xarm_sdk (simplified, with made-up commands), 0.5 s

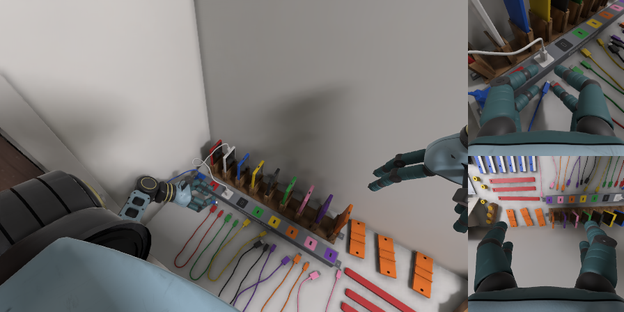R 453 -110 427, 0 0 -100, 0 100 0, 112, tips 19 -66 131, 19 66 131, -19 66 131, -19 -66 131. L 385 344 61, 64 -53 -55, -65 -76 -2, 22, tips 19 19 131, 19 -19 131, -19 -19 131, -19 19 131. Base. Camera 115 44 771, 52 36 -78, 57 -82 0
right.set_servo_cartesian([452.9, -109.7, 427.0, -179.9, 0.0, 180.0])
right.set_gripper_position(850)
right.move_thumb(18.6, -65.9, 131.2)
right.move_index(18.6, 65.7, 131.2)
right.move_middle(-18.6, 65.7, 131.2)
right.move_ring(-18.6, -65.7, 131.2)
left.set_servo_cartesian([384.6, 344.2, 61.2, -177.9, -56.5, -42.0])
left.set_gripper_position(169)
left.move_thumb(18.6, 19.4, 131.0)
left.move_index(18.6, -19.0, 131.2)
left.move_middle(-18.6, -19.1, 130.7)
left.move_ring(-18.6, 19.2, 130.6)
base.move(0.0, 0.0, 0.0)

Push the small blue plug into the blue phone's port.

right.set_servo_cartesian([453.0, -109.5, 426.9, -179.9, 0.0, 180.0])
left.set_servo_cartesian([389.4, 346.4, 45.9, -180.9, -62.9, -35.7])
left.set_gripper_position(170)
left.move_index(18.6, -19.5, 131.3)
left.move_middle(-18.6, -19.9, 131.0)
left.move_ring(-18.6, 19.2, 130.2)
